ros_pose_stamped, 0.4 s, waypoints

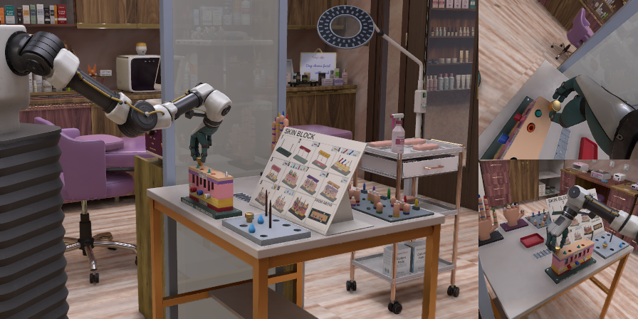R 554 -385 159, 0 0 -100, 55 84 0, 26, tips 15 26 125, 24 67 126, 6 68 125, -10 40 66, -21 39 60. Base. Camera -1438 -1453 588, 89 41 -19, 42 -91 0
pose: {position: {x: 0.5537, y: -0.3851, z: 0.1592}, orientation: {x: -0.285, y: -0.958, z: -0.001, w: 0.001}}
gripper: {position: 0.0265}
thumb: {thumb_x: 0.0153, thumb_y: 0.0261, thumb_z: 0.1247}
index: {index_x: 0.0241, index_y: 0.0673, index_z: 0.1257}
middle: {middle_x: 0.0064, middle_y: 0.0678, middle_z: 0.1251}
ring: {ring_x: -0.0098, ring_y: 0.0402, ring_z: 0.0658}
little: {little_x: -0.0211, little_y: 0.0389, little_z: 0.0597}
base: {forward: 0.0000, left: 0.0000, turn_left: 0.000}

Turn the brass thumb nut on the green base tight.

pose: {position: {x: 0.5518, y: -0.3860, z: 0.1592}, orientation: {x: -0.218, y: -0.976, z: -0.001, w: 0.002}}
gripper: {position: 0.0071}
thumb: {thumb_x: 0.0145, thumb_y: 0.0270, thumb_z: 0.1248}
index: {index_x: 0.0241, index_y: 0.0598, index_z: 0.1257}
middle: {middle_x: 0.0064, middle_y: 0.0636, middle_z: 0.1252}
ring: {ring_x: -0.0099, ring_y: 0.0403, ring_z: 0.0658}
little: {little_x: -0.0209, little_y: 0.0388, little_z: 0.0597}
base: {forward: -0.0004, left: 0.0004, turn_left: -0.001}
